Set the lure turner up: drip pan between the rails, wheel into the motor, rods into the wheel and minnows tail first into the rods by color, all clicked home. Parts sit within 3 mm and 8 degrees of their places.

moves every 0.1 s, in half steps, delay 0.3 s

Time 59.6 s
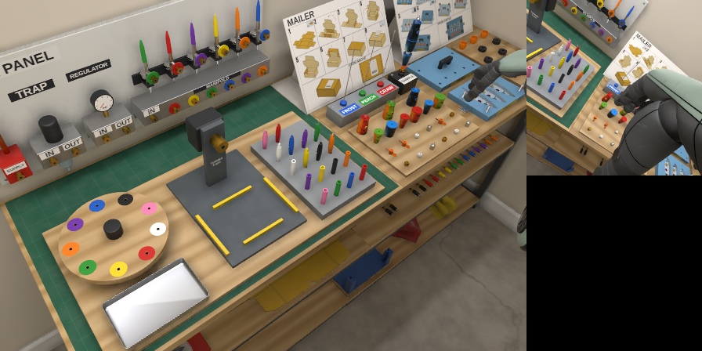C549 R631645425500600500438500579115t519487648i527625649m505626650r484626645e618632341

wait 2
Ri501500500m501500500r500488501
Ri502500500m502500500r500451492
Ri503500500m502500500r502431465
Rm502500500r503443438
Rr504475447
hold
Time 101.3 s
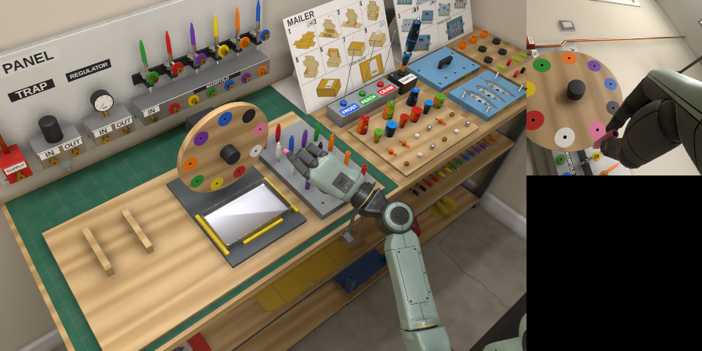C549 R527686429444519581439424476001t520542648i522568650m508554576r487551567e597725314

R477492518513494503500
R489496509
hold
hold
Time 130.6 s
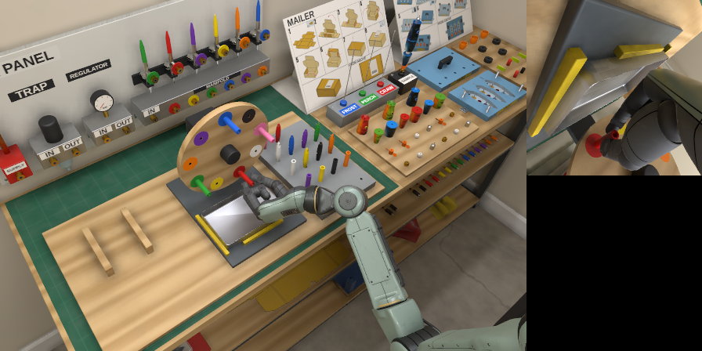C549 R501710428436500577431544442001t520541648i522567650m508554576r486552567e588721326

R488498521
hold
R494498508
R500498500
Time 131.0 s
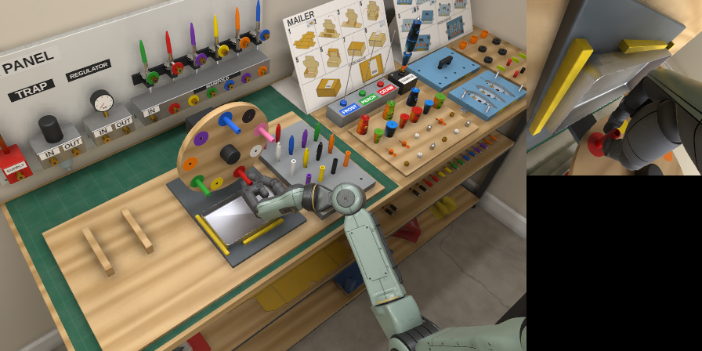C549 R500710430436501577431544442000t517542647i526566650m508554576r486552567e587721328

R501498496
R505498491
Rt504514496i499484494m500500499
Rt503516495i499482493
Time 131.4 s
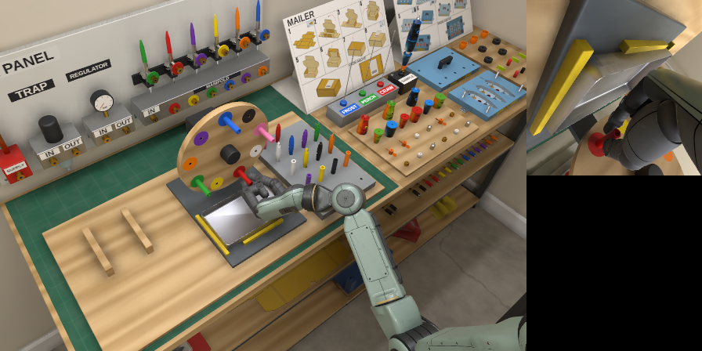C549 R501710430436500577431544442000t517542648i526566650m508554576r486552567e588721328

Rt504518494i500480492
R504496493t505521493i503478490
R504496493t504516495i503483493
R503498497t502505499i501494498
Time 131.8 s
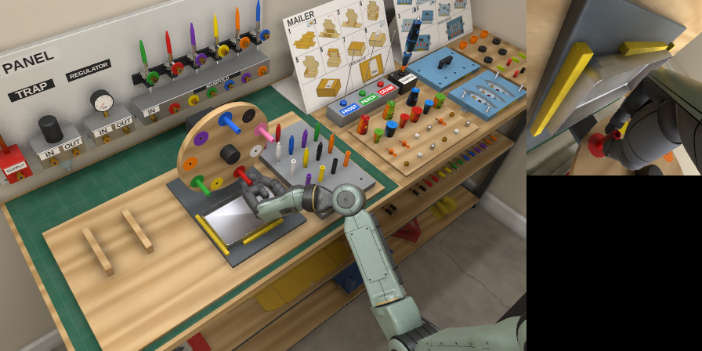C549 R501710429436501577431544442000t516541648i522567650m508554575r486552567e588721327

R501498498t501500500i500501500
R504496493t501499500i500501500
R510494485497502500500i500501500
R521490478489508501500t500499500
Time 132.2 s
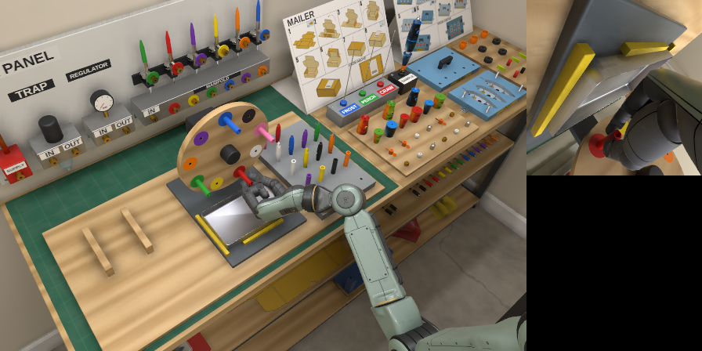C549 R501710429436500577431544442001t515541648i522567650m508554575r486552567e588721327

R530484473479516503500t500497500i500502500
R535480480466524506500t501494500i499507499m500498503r500498503
R535480490458528507500t502491500i498510498m500499505r501497507
R533482501454532508500t502493500i498509499m500499509r501497508
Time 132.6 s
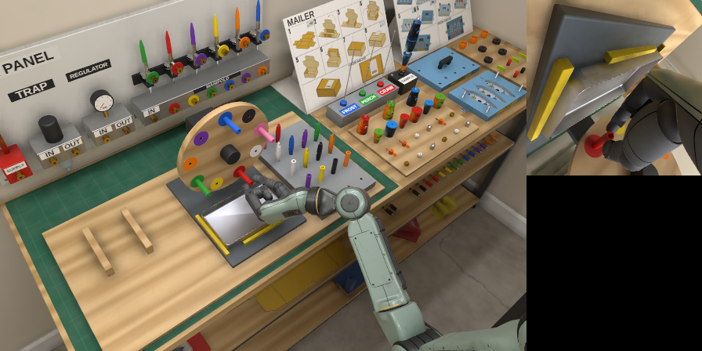C549 R504709426439505579428540443004t516539648i521572651m508554575r486552567e589722325

R532486508452534507500t502497500i499504500m500501506r500499507
R531486513452534507500m500500503r500500505
R531486516451534509500t501501500m500500503r500500503
R534488518451534509500
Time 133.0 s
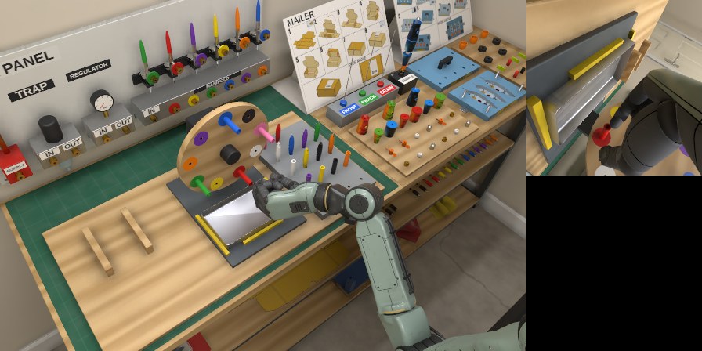C549 R512706425457529586415519451017t518531648i520581650m508552583r487549575e590723323

R537490521452534507500m500500503r500500501
R538490524452534507500m500500503
R538490524451534509500
R538488524451534509500m500500502
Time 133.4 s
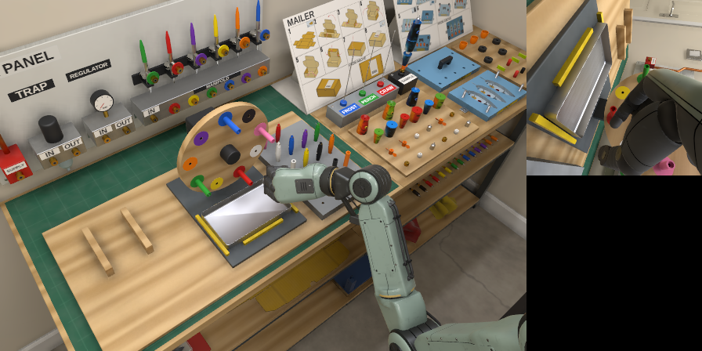C549 R521704428476558578404499472016t519531648i520581650m508552586r487549579e588720330

R533486523452534507500
R530488523451534506500
R529488522451534509500
R527488520452534507500
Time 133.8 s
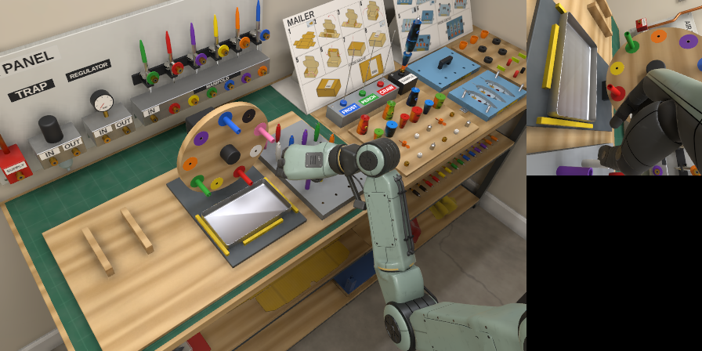C549 R530703432489582556401487500016t519531648i520581650m508552589r487549580e586715341

R527494517454534506500
R521506515459530505500
R517516511466522506500
R510518506481514505500
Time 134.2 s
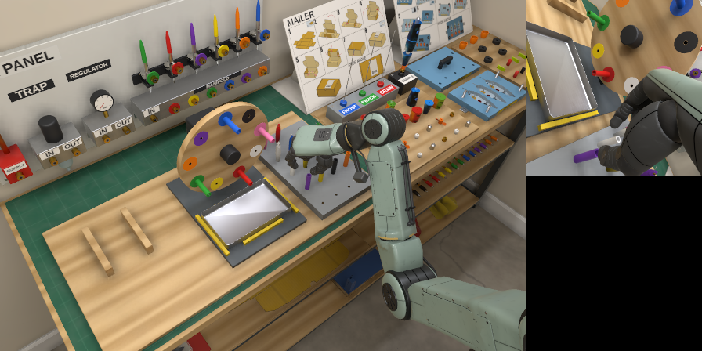C549 R536701436495597524405488530016t519531648i520581650m508552589r487549580e586707354

R505514504493508502500
R502508501497502500500
hold
hold
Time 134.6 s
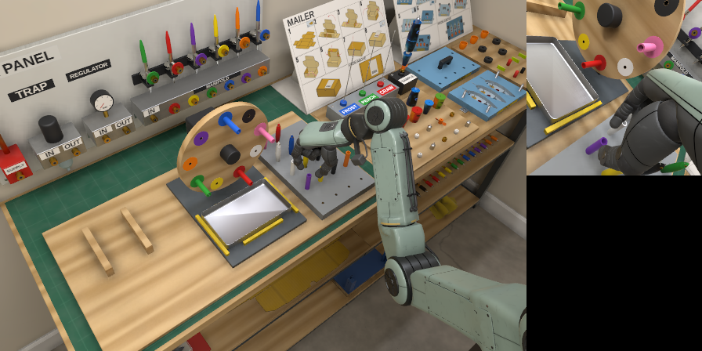C549 R539705437494600504412493546016t519531648i520581650m508552589r487549580e587703360

hold
R501514498t500502500i500497500
R501530498t500503500i500495500
R500532500500502500500t500503501
R500526500t500503501i500495500
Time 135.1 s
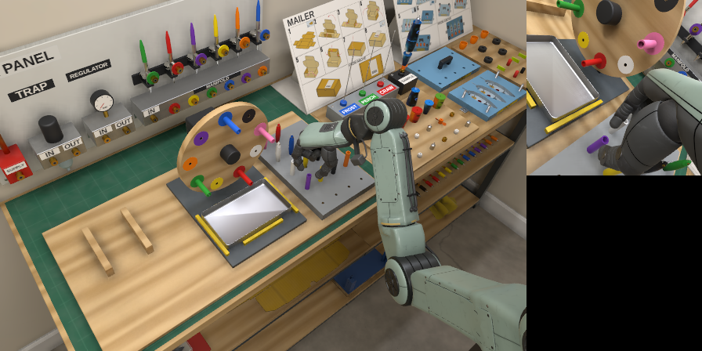C549 R539705437494600503412493546016t519531648i520581650m508552589r487549580e587703360

R500514500t500504500i500495500
Rt500505500i501495500
Rt500505500i501495500
Rt500505500i501495500
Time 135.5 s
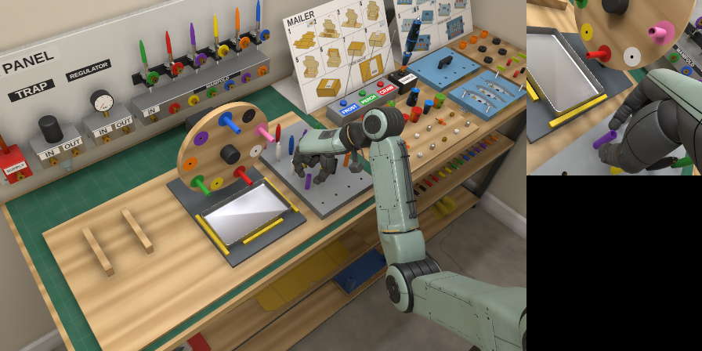C549 R539712437494600503412493547010t519535649i521576650m508552589r487549580e588705357

Rt500505500i500495500
Rt500502499i500498499
R500492497503500500500t501505498i501495498m500500499r500500499
R498480496506498502500t501509497i502491497m500500496r500500496
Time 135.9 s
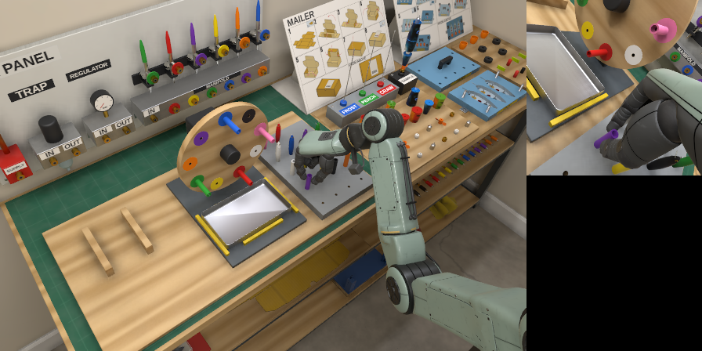C549 R540712437494600503412493547002t519540649i522570651m508552589r487549580e588705356

R492464491515496507500t501510497i502490497
R484454484524496512500m500500496r500500496
R475454477536492519500t501510497m500500496r500500497
R469458469549490525500m500500496r500500497
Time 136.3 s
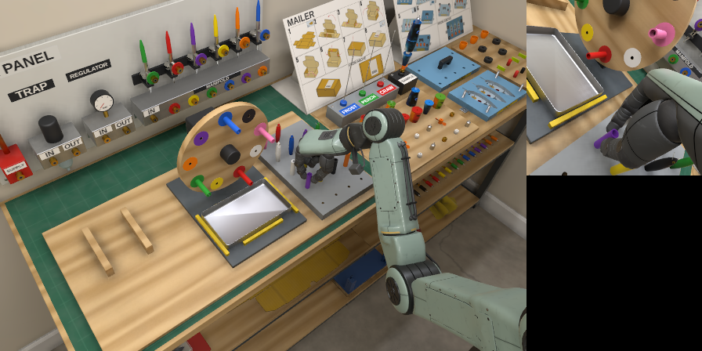C549 R539710437493600505412492546000t519541648i522569650m508552588r487549578e588706356

R464464465555488528500i501490497m500500496r500501497
R460470464555488528500
R454472464554488529500m500500496r500501497
R448470462555488531500
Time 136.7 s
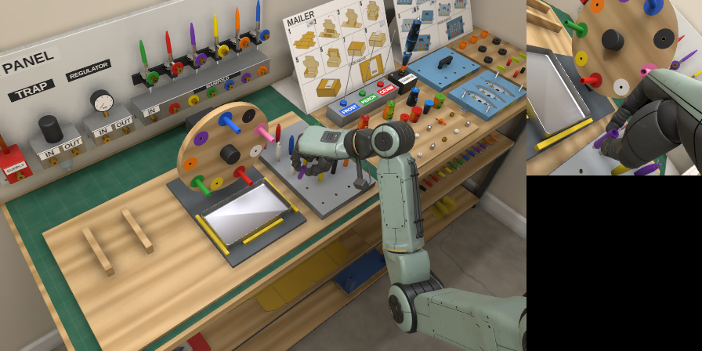C549 R534700433479593531412468536000t519542648i522569650m508552582r487549573e589712346

R444466458555488531500m500501497r500501497
R438462456554490529500
R434458458549492525500
R431458458543492523500
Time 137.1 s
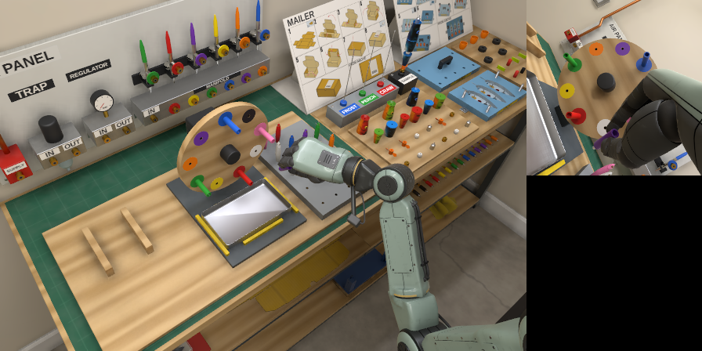C549 R523692426457566562420440509000t519542648i522569650m508553578r486550570e592722327

R430456459542490522500
R428456461537492521500
R426456464534492518500
R427460475530492514500
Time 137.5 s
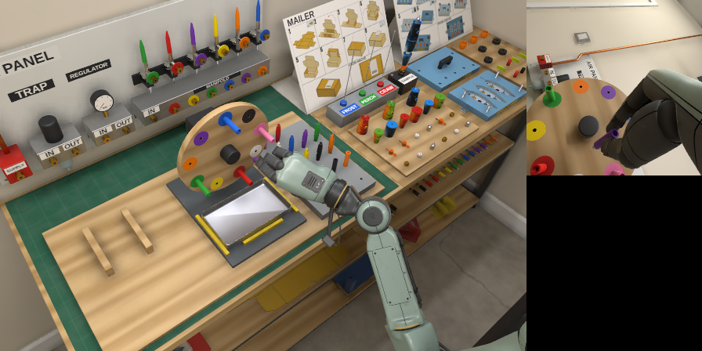C549 R508681417443531576433428479000t519542648i522569650m508554576r486551568e593725315

R432466490524494512500
R452478502514496509500
R474490507507498504500
R491496505
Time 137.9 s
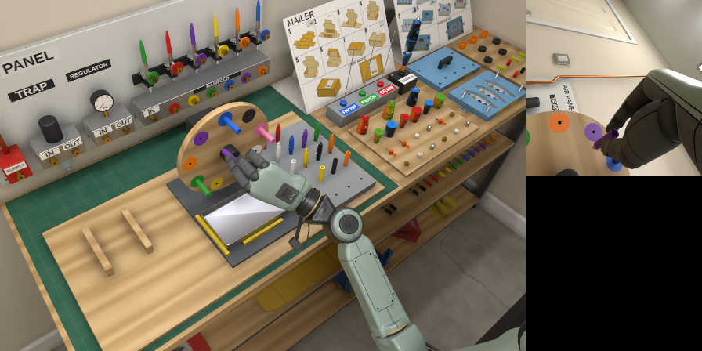C549 R492670410437503577445429457000t519542648i522569650m508554576r486551568e588724316

R499498502
hold
hold
R500502500500498500500
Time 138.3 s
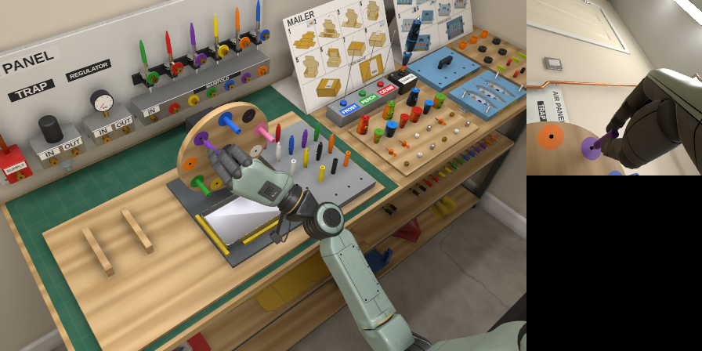C549 R485667411435495576448430451000t519542648i522569650m508554576r486551568e584723320

R499502502500496500500
R498502506500496500500
R494500508
R494500508
R494500508
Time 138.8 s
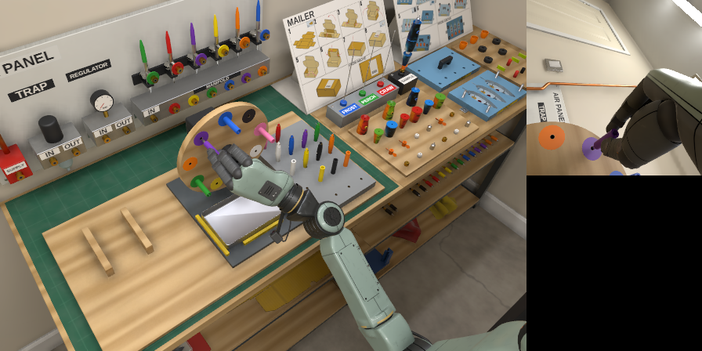C549 R485667411434495575449430451000t519542648i522569650m508554576r486551568e584723320

R496500505
hold
hold
R497500503t503512497i502488496r500501500
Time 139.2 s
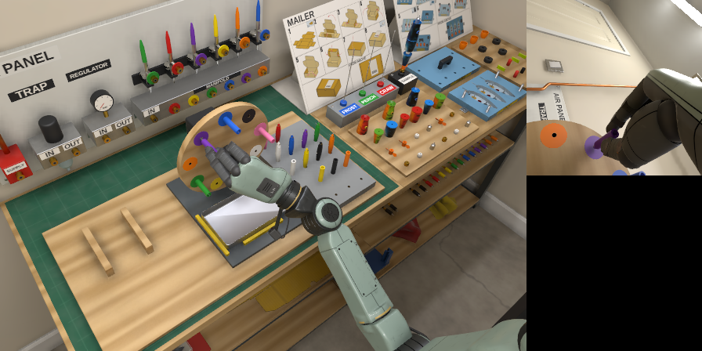C549 R483667413434495575449430450000t519542648i522569650m508554576r486551568e583722322

R496500507t503519494i503481492
R495500509t503521493i503479491
R495500509t503522492i504478491
R493502512
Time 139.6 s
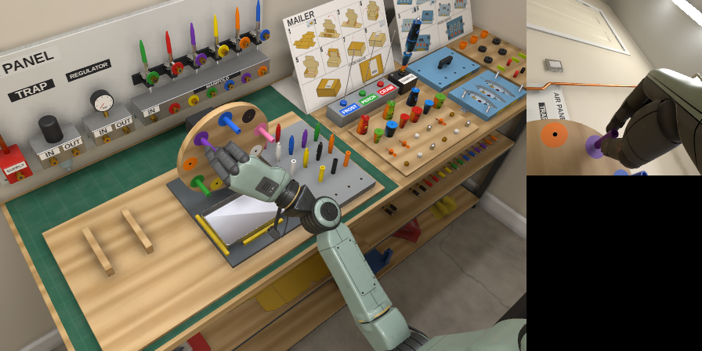C549 R483667413434495575449430450000t520542648i522568650m508554576r486551568e583722322

R489502517
R487502518
R489504517
R494504510
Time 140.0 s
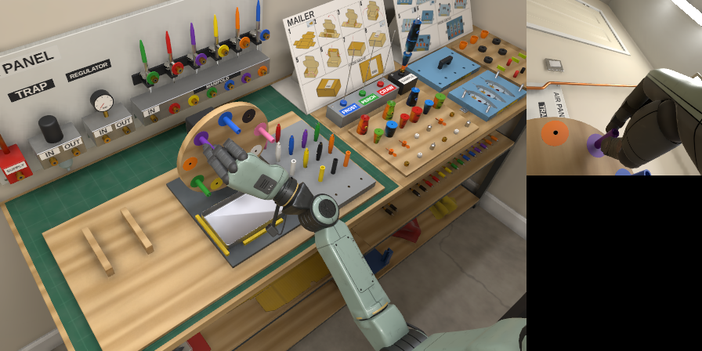C549 R482667414433495574450430450000t520543648i522568650m508554576r486552568e582721324

R498502506
R500502500
R503502497
R503500497
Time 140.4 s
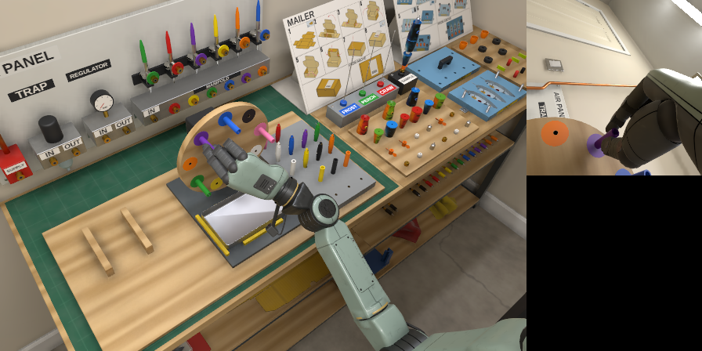C549 R482667414433495574449430450000t519543648i523568650m508554576r486552568e582721324

hold
hold
R500500500
Rt502520493i503479492
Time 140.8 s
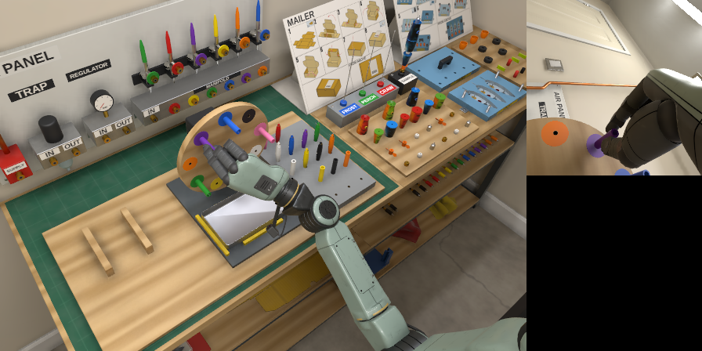C549 R482667414434495575449430450000t519543648i523568650m508554576r486552568e582721323

R497500503t502519494i502481493
R496500507t502518494i502482493
Rt503517494
R498500506t503516495i503483494
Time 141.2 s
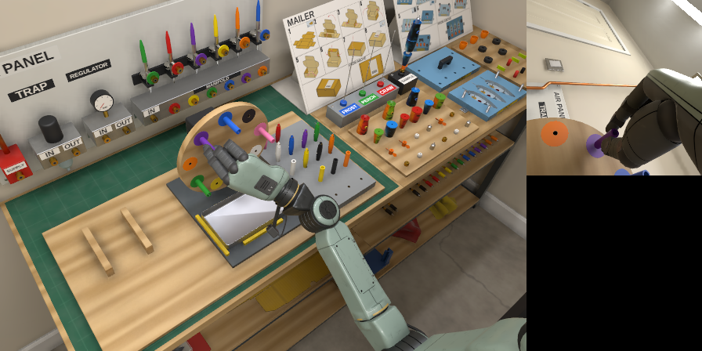C549 R482667414434495575449430450000t519543648i522568650m508554576r486552568e582721323

hold
Ri503484494
Rt502514495i502485494
R499502502t502513496i502486495
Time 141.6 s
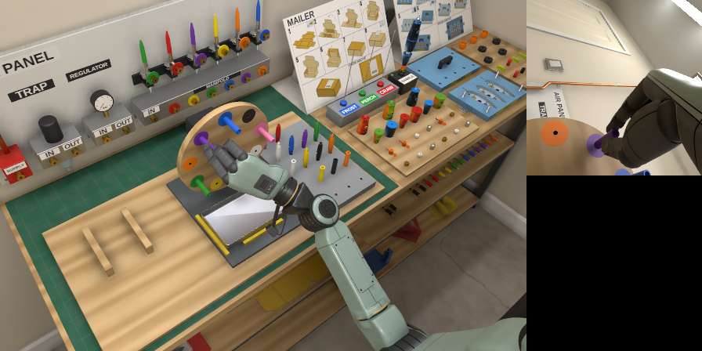C549 R482667414433495574449430450000t519543648i522568650m508554576r486552568e582721324

R500502500t502512497i502487496
R502500501i502488496
R502500501t502511497
Ri502488496
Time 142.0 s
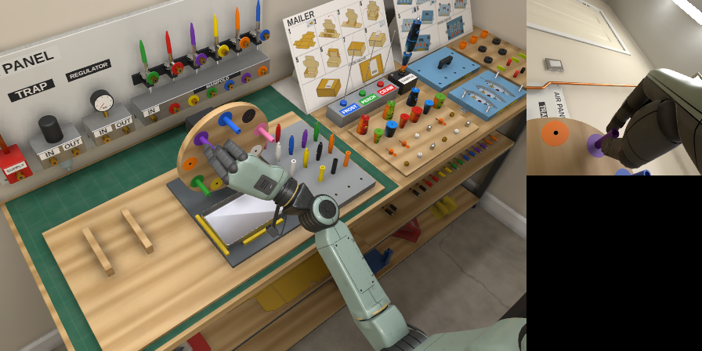C549 R482667414433495575449430450000t519542648i522568650m508554576r486552568e582721324

R500500500i502489496
Rt501508498i501492498
Rt500503499i500497499
Rt500499500i500500499
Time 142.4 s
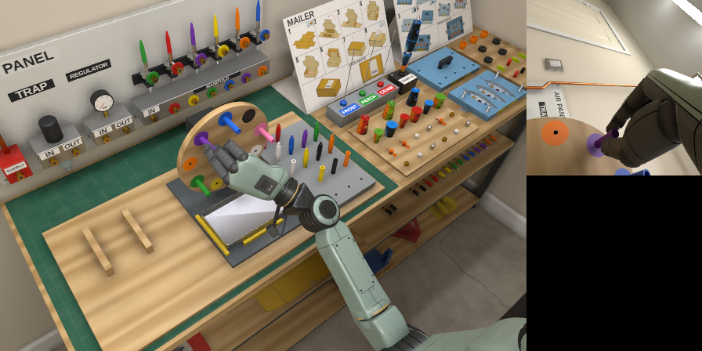C549 R482667414434495575449430450000t519542649i522568650m508554576r486552568e582721323

Ri500500499
Rt500499500i500501500
hold
Rt500497500i499503500
